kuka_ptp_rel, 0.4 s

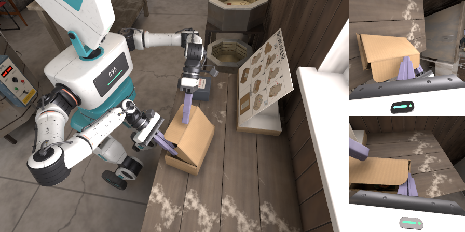R joints 109 40 -110 134 49 -79 105, 489 -134 884, 72 1 -70, -3 -100 -4, 2. L joints 85 28 -64 95 96 -75 79, 494 -35 975, 13 -63 -77, 16 -75 64, 0. Torso joints 243. Base. Camera 721 -473 1634, -33 52 -79, 89 45 -7

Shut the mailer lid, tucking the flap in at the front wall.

R: PTP_REL {A1 -0.06, A2 0.17, A3 0.01, A4 0.29, A5 -0.32, A6 -0.08, A7 0.25}
R: GRIP(19.8)
L: PTP_REL {A1 -1.00, A2 0.21, A3 -0.24, A4 0.84, A5 -0.61, A6 0.83, A7 -0.25}
